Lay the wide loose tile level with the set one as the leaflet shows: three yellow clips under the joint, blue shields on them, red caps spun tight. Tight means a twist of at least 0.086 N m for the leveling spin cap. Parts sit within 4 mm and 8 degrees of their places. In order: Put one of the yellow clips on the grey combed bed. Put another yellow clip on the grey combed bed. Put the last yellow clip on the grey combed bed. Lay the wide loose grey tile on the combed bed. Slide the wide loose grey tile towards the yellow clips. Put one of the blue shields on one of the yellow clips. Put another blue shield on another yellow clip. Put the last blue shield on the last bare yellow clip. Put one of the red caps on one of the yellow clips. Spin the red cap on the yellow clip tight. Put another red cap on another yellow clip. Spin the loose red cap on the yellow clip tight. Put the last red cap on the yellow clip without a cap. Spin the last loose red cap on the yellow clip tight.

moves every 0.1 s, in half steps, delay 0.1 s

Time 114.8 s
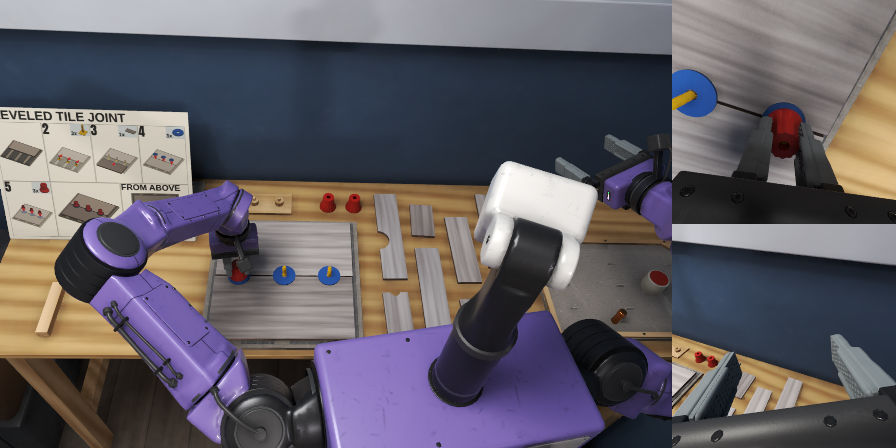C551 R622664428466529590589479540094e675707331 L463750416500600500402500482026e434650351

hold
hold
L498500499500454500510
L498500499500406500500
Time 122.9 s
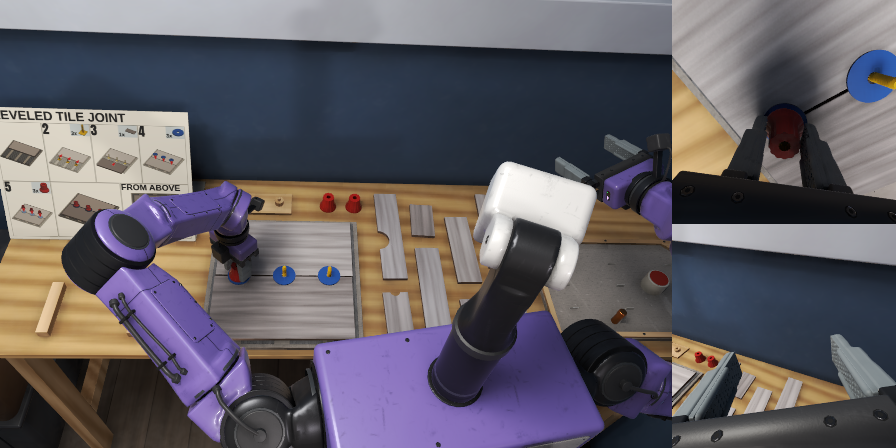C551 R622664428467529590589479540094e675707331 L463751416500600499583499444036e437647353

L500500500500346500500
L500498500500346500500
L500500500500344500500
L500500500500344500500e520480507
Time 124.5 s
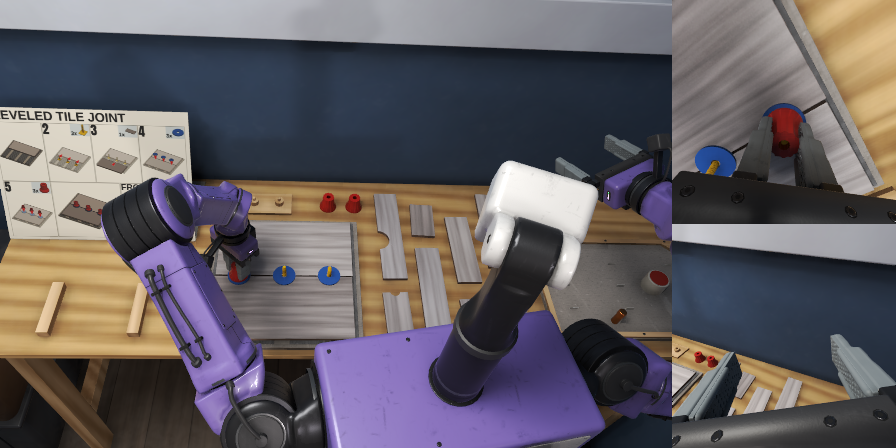C551 R622664428466529590589479540094e675707331 L463751416500600500425500566026e450637358

L500502500500498500494
hold
hold
L500502500500518500500
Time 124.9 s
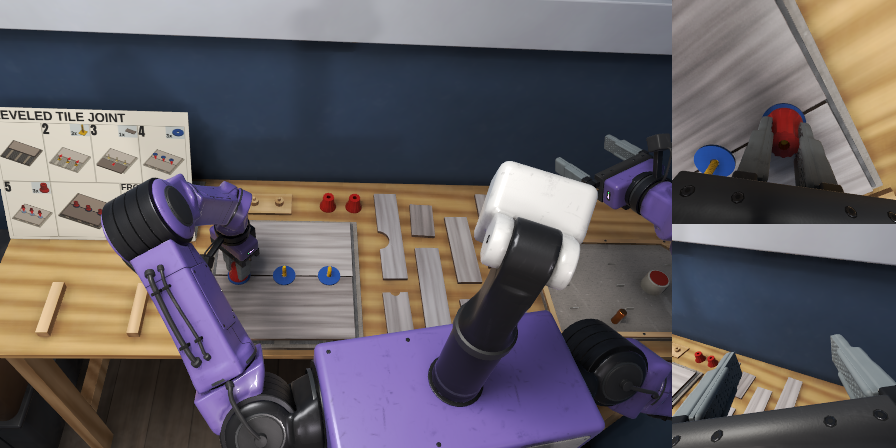C551 R622664428466529590589479540094e675707331 L463751416500600500424500565026e450637358

L500502500500536500500
L498502499500550500500
L498502499500558500500
L498502499500560500500
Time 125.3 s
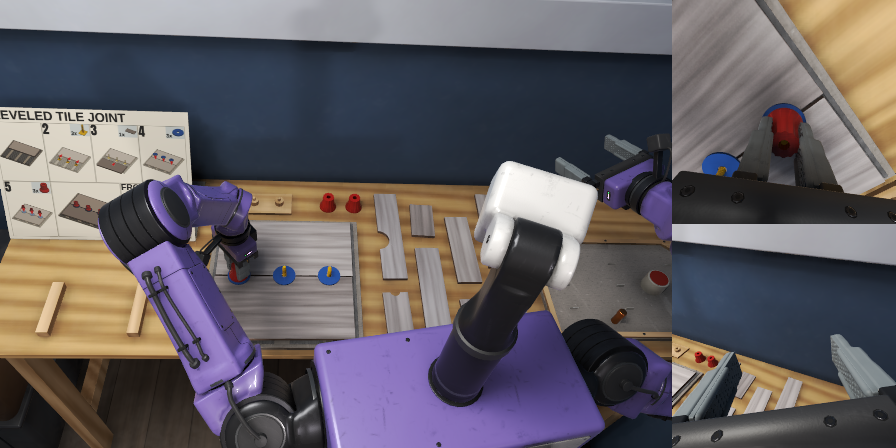C551 R622664428466529590589479540094e675707331 L463751416500600500436499576026e449637358

L500502500500560500500
L500502500500560500500
L500502500500560500500
L500502500500560500500
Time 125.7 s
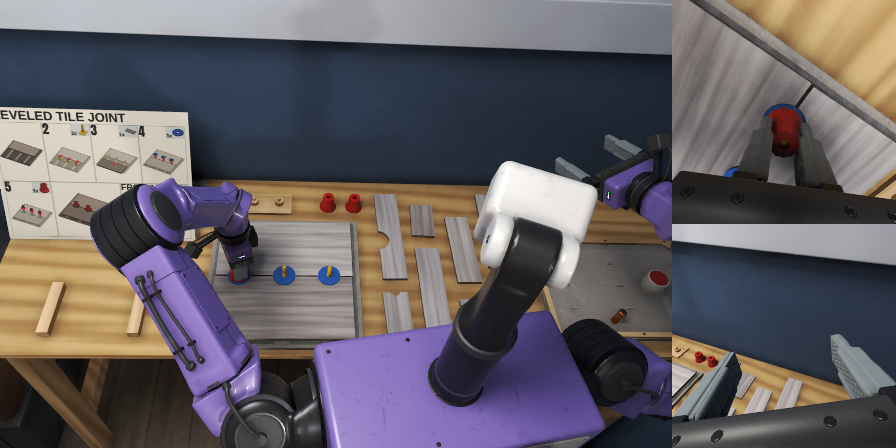C551 R622664428466529590589479540094e675707331 L463751416500600500462499593026e447639357

L500502500500560500500
L500502500500560500500
L500502500500560500500
L499502502500560500500
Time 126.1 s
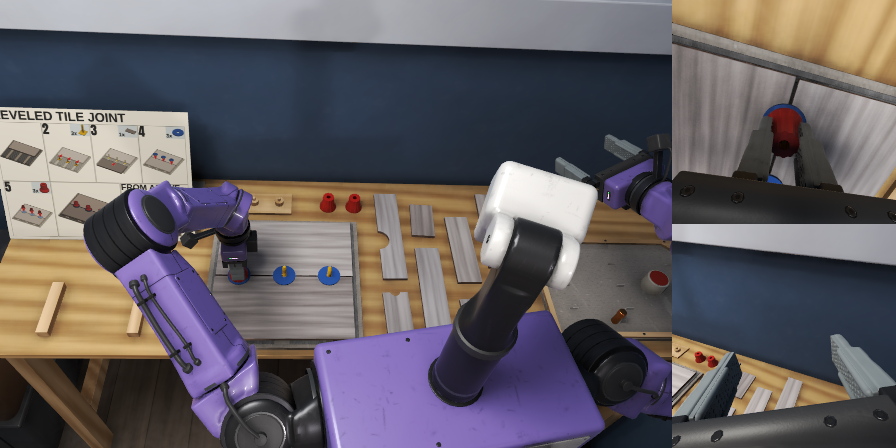C551 R622664428466529590589479540094e675707331 L463751416500600500493500600026e445640356

L499502502500558500500
L499500502500558500500e494504498
L499500502500556500500
L500500500500542500500
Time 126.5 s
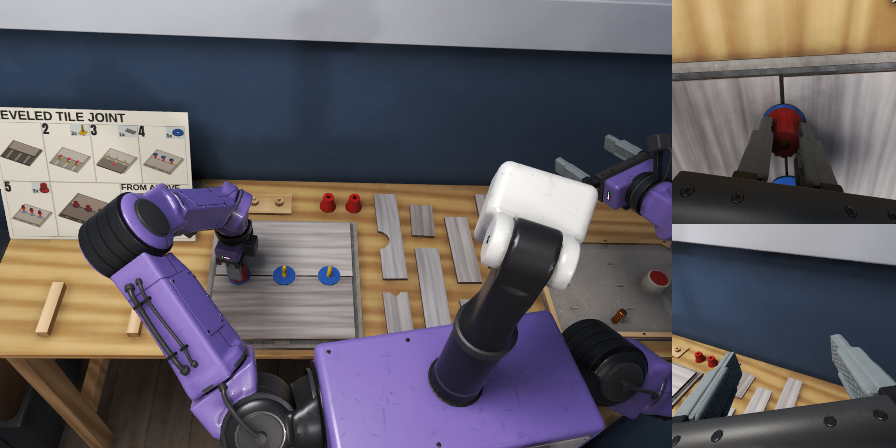C551 R622664428466529590589479540094e675707331 L463751416500600500524500597026e443641355

hold
hold
hold
hold
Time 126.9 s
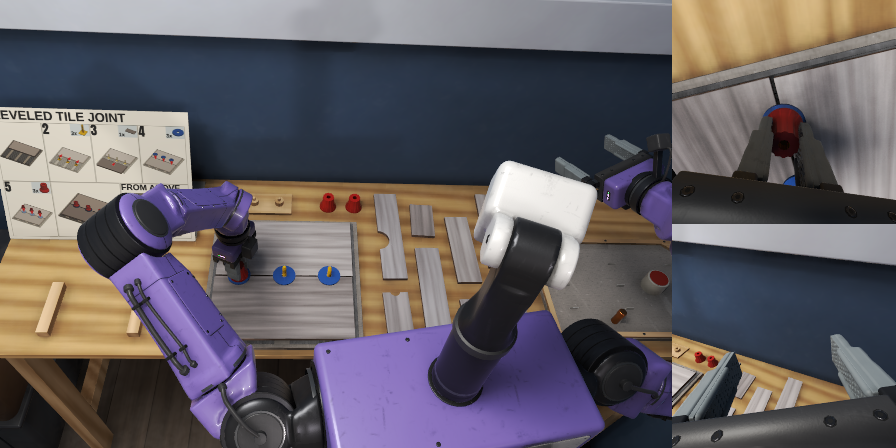C551 R622664428466529590589479540094e675707331 L463751416500600500538500593026e443642355

hold
L498500499500516500500
L498500499500534500500
L497502500500548500500
L499502502500554500500
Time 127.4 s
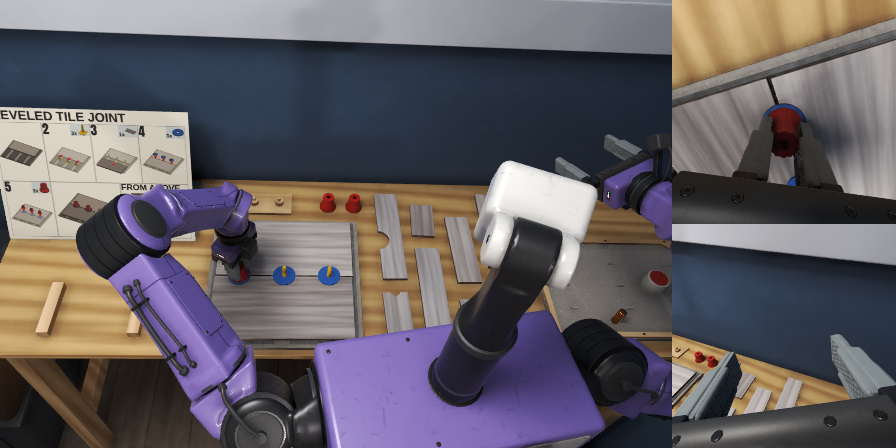C551 R622664428466529590589479540094e675707331 L463751416500600500546500589026e442642355

L499500502500556500500
L500500500500556500500
L500500500500556500500
L500500500500556500500
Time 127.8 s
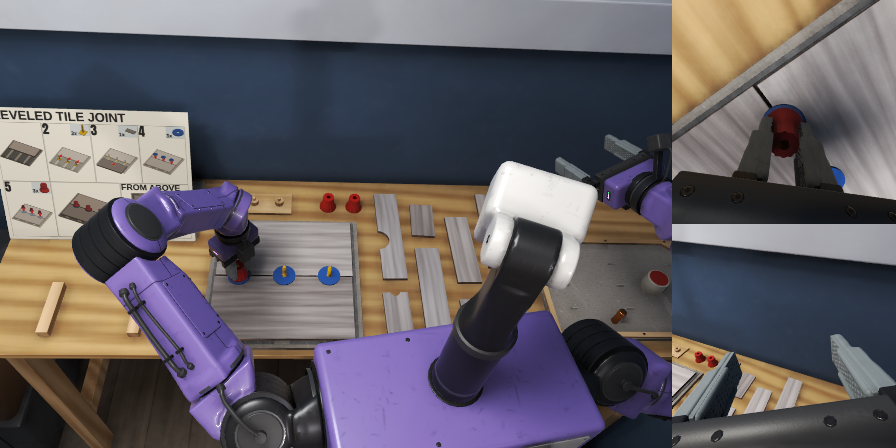C551 R622664428466529590589479540094e675707331 L463751416500600500570500571026e441643355

L500500500500556500500
L500500500502556501500
L500500500502556501500
L500500500500556500500
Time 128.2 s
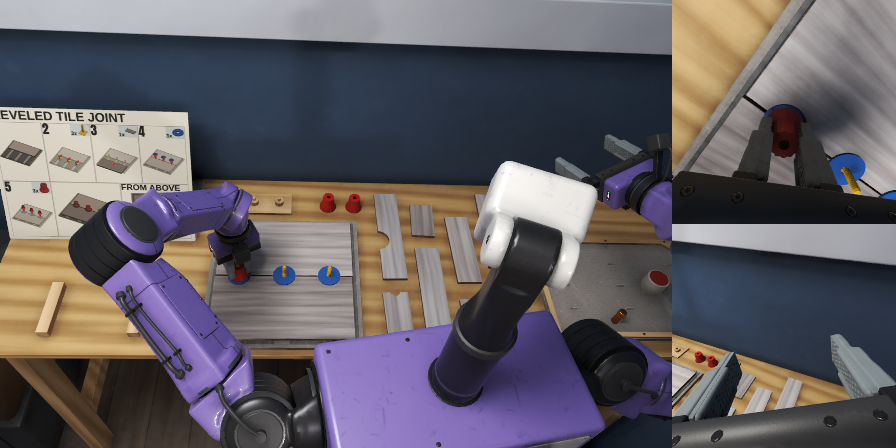C551 R622664428466529590589479540094e675707331 L463751416500600500588500547026e439644354

L497500500500556500500e500500500
L497500500500554500500
L497500500500554500500
L500500500500556500500
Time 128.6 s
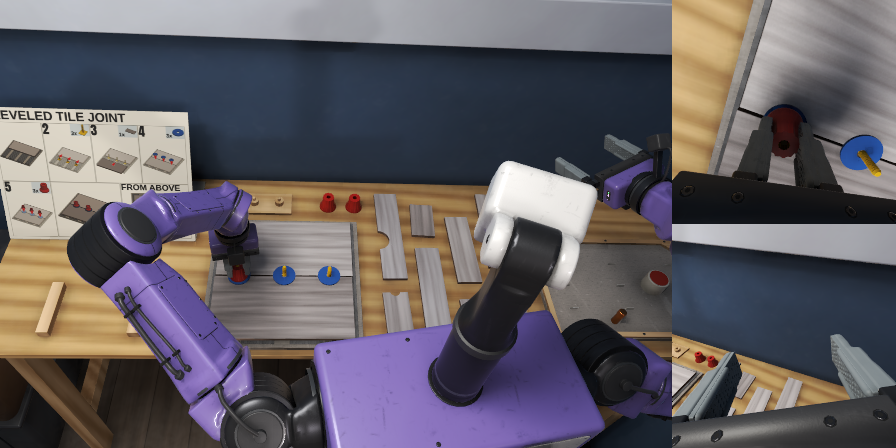C551 R622664428466529590589479540094e675707331 L463751416500600500598500519026e439645354

L500500500500556500500
L500500500500556500500
L500500500500556500500
L500500500500556500500
